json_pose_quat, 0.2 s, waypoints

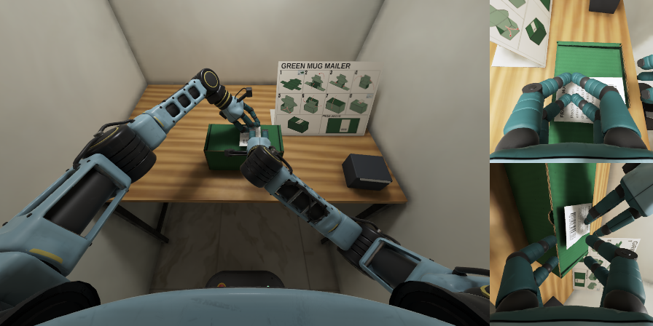R 510 -41 944, 79 -3 -61, 61 -2 79, 40, tips 19 -28 131, 19 28 131, -19 28 131, -19 -29 131. L 619 -30 931, 1 -67 -74, -100 -1 0, 0, tips 19 7 130, 19 -7 130, -19 -6 130, -19 7 130. Base. Head 0 54. Camera 124 1 1385, 58 0 -81, 0 -100 0
{"right": {"position": [0.510, -0.041, 0.944], "rotation": [0.319, 0.647, 0.621, 0.305], "gripper": 0.040, "thumb": [0.019, -0.028, 0.131], "index": [0.019, 0.028, 0.131], "middle": [-0.019, 0.028, 0.131], "ring": [-0.019, -0.029, 0.131]}, "left": {"position": [0.619, -0.030, 0.931], "rotation": [0.253, 0.662, -0.656, 0.258], "gripper": 0.000, "thumb": [0.019, 0.007, 0.130], "index": [0.019, -0.007, 0.130], "middle": [-0.019, -0.006, 0.130], "ring": [-0.019, 0.007, 0.130]}, "base": [0.000, 0.000, 0.000], "head": [-0.001, 0.948]}

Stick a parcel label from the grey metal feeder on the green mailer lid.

{"right": {"position": [0.512, -0.101, 0.955], "rotation": [0.320, 0.648, 0.621, 0.304], "thumb": [0.019, -0.028, 0.132], "middle": [-0.019, 0.028, 0.132], "ring": [-0.019, -0.028, 0.131]}, "left": {"position": [0.606, -0.030, 0.944], "rotation": [0.252, 0.663, -0.656, 0.258], "thumb": [0.019, 0.005, 0.129], "index": [0.019, -0.003, 0.129], "middle": [-0.019, -0.003, 0.129], "ring": [-0.019, 0.003, 0.130]}, "head": [0.002, 0.947]}
